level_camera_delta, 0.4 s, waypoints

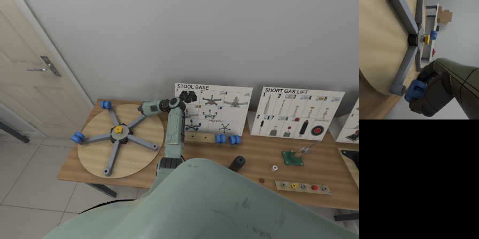R -191 762 644, -30 57 76, -93 0 -37, 41, tips 20 25 149, 31 85 150, 9 85 150, -14 52 68. Base. Head -61 54. Camera 1625, 0 81 58, 100 0 0

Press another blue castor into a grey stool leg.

R500524498500500500485t503532491i498484495m499483494r500499501 B500500500
